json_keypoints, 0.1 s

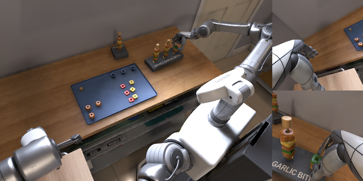R 549 -454 83, 7 32 -94, 98 -19 1, 14, tips 16 29 122, 18 71 124, 7 47 72, -11 45 65. L 359 504 324, 0 0 -100, -100 0 0, 104, tips 9 10 133, 25 -112 135, 6 -113 135, -11 -113 131. Camera 33 485 967, 39 -45 -80, -69 -72 6
{"right": {"points": [541.0, -492.2, 196.5, 532.7, -450.5, 83.0, 566.1, -457.0, 83.3], "thumb": [16.1, 29.0, 122.3], "index": [17.7, 71.3, 123.5], "middle": [7.1, 47.1, 72.3], "ring": [-10.7, 44.6, 64.8]}, "left": {"points": [359.6, 503.9, 444.3, 297.5, 503.8, 324.4, 421.2, 503.8, 324.2], "thumb": [8.8, 10.0, 133.1], "index": [24.9, -112.5, 134.8], "middle": [6.5, -112.6, 135.3], "ring": [-11.3, -113.3, 131.3]}}

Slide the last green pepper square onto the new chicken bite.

{"right": {"points": [541.1, -492.2, 195.8, 532.1, -450.5, 82.3, 566.7, -457.2, 82.5], "thumb": [16.1, 28.0, 122.3], "index": [17.8, 71.8, 123.3], "middle": [7.0, 47.1, 72.3], "ring": [-10.7, 44.1, 65.1]}, "left": {"points": [359.8, 503.8, 444.3, 297.6, 503.7, 324.5, 421.3, 503.7, 324.2]}}
